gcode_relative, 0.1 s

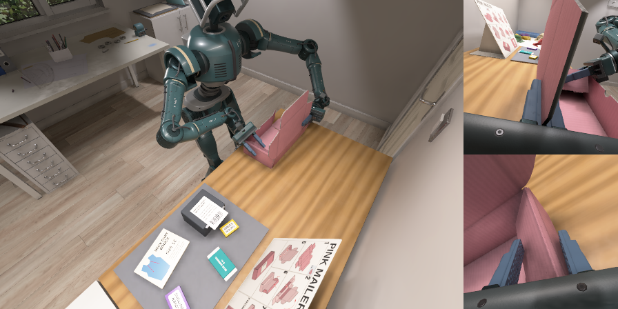R 442 -131 877, 86 8 -50, -7 -96 -28, 47. L 511 94 941, 11 -99 1, -99 -11 -8, 2. Base. Camera 843 -676 1621, -47 45 -76, 70 72 -1

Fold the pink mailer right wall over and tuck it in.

T1 G91 G1 X-1.1 Y-1.0 Z-2.4 A-3.0 B1.4 C1.9 S42.4
T2 G91 G1 X0.0 Y0.0 Z0.0 A0.0 B0.0 C0.0 S0.0
